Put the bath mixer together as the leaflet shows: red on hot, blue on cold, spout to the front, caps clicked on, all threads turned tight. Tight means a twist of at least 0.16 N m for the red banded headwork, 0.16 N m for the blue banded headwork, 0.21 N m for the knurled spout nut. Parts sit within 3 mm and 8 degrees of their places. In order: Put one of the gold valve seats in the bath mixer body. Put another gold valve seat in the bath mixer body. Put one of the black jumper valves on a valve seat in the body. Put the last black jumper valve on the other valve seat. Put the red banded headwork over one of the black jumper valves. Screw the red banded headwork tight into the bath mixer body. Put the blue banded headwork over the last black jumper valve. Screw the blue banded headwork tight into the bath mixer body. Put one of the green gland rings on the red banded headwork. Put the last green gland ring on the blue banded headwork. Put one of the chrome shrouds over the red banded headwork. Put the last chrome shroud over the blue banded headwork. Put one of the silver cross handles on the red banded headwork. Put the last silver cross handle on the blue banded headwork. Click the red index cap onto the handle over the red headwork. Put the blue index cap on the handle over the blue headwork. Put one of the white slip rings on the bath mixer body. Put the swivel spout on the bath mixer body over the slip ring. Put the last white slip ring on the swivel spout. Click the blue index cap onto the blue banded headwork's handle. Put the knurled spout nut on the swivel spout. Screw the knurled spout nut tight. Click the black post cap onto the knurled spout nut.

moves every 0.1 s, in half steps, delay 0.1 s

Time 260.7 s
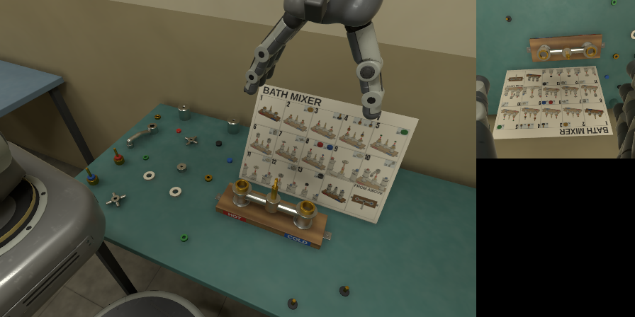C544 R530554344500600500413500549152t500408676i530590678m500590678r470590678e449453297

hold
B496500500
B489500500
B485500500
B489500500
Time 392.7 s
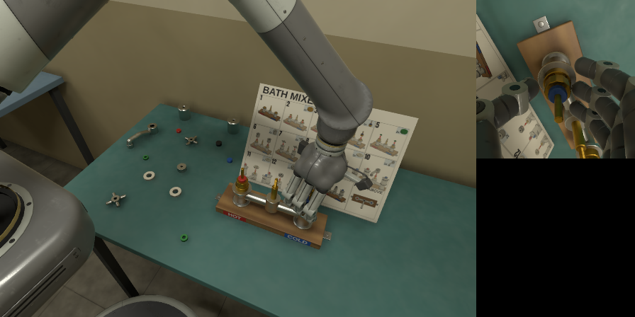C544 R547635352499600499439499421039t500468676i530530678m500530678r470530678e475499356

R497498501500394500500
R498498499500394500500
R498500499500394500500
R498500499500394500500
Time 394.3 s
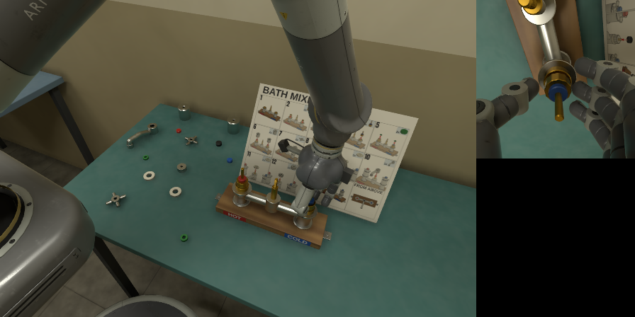C544 R546635351501600501546499589039t500468676i530530678m500530678r470530678e493488318

R503500499499394502500
R503500499499396502500
R502500501500394500500
R502500501500398500500
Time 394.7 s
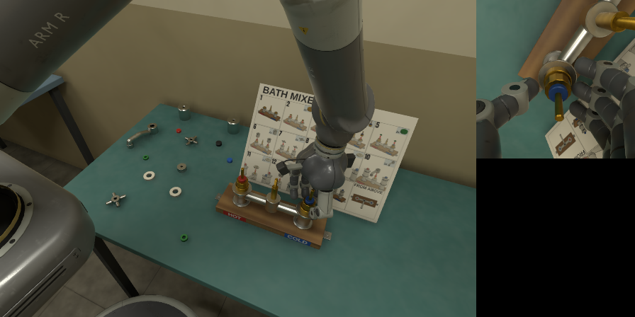C544 R547635351500600501465499594039t500468676i530530678m500530678r470530678e497491309

R500500500500416500500
R500500500500438500500t500504500i500496500m500496500r500495500
R500500500500466500500t500505500i500495500m500495500r500494500
Ri500495500m500495500
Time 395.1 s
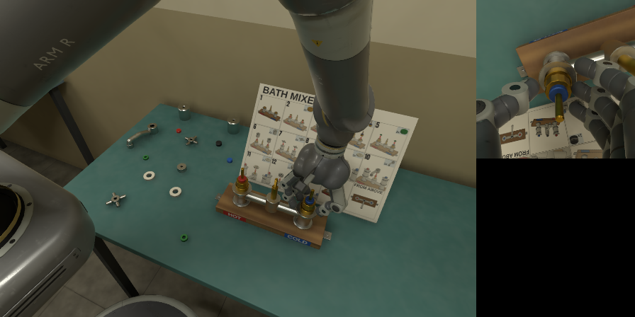C544 R547635351499600501426499567036t500469676i530528678m500529678r470528678e499492305

Rt500505500i500495500m500500499r500494500
R500500500t500505500i500495500m500501500
Rt500501500i500499500m500499500r500499500
Rt500506498i500497499m500494499r500497499
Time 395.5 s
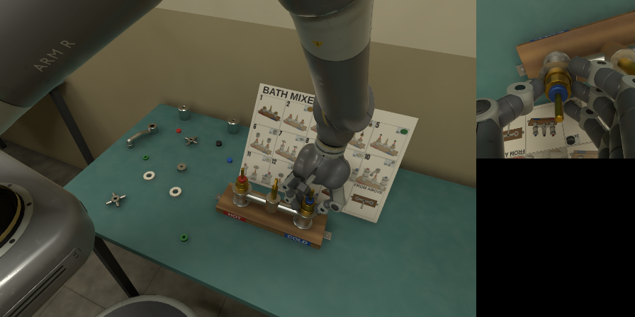C544 R547635351499600501425499566029t500475676i530522678m500528678r470522678e499492305

Rt500513496i500493498m500489498r500493498
R500500500500504500500t500518494i500490497m500487497r500490497
R500500500500526500500t500516494
R497500501500552500500t500513495m500486497
R497500501500576500500t500510496i500499500m500488497r500499500
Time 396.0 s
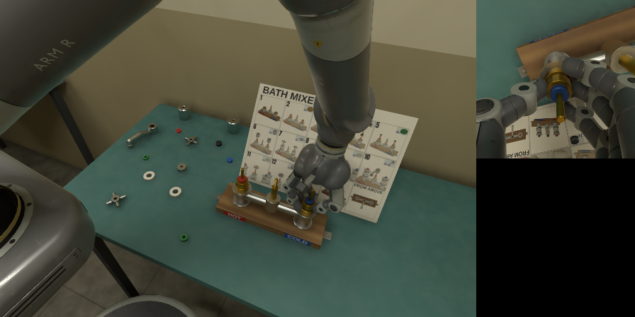C544 R547635350499600501436499576025t500479675i530514675m500528679r470513676e499492306

R497500501500596500500t500507498i500502501m500489498r500502501
R497500503500606500500t500505498i500503501m500490498r500503501
R497500503500608500500t500503499i500504501m500491498r500503501
R499500502500608500500t500503499i500504501m500492498r500503501
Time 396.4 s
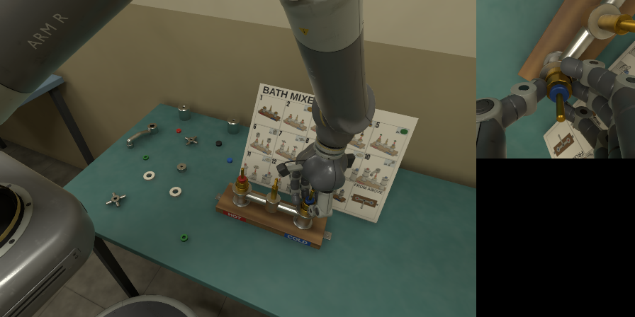C544 R546635350500600501504499600026t500478675i530515676m500527679r470514676e495489314

R499500502500606500500t500503499
R499500502498606499500t500504499
R499500502498606499500t500505498
R501500503500606500500i500499500
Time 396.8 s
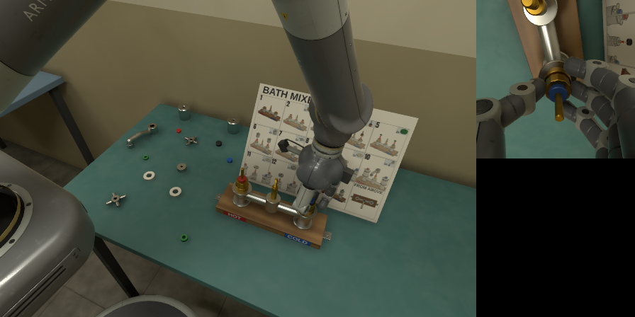C544 R546635351501600501577499564026t500477676i530518677m500526679r470516677e490488324

R502500501500606500500t500506498
R502500501500606500500
R502500501498606499500t500507498m500492498r500499500
R502500501498606499500e482508540
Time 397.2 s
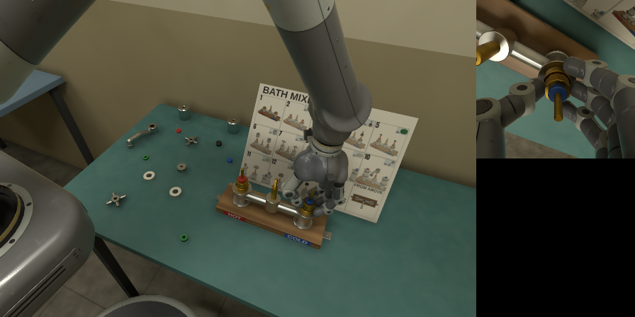C544 R546635351501600500599499486026t500477676i530517677m500526679r470516677e486489334

R502502501500606500500
R502500501500606500500m500493498
R503500499498606499500
R503502499498606499500t500506498r500501500
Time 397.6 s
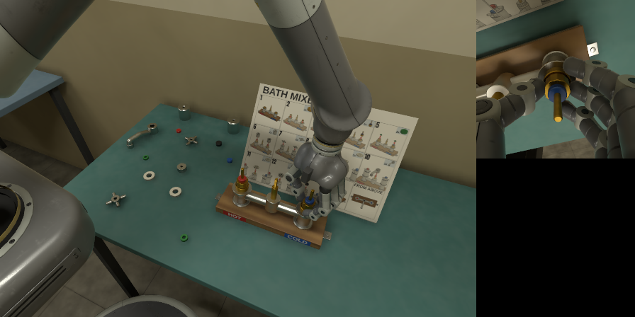C544 R546635352500600499557499418026t500476676i530517677m500526679r470515677e482492343

R503502499500604500500i500501500
R503500499500606500500
R501500498498606499500
R501502498498606499500
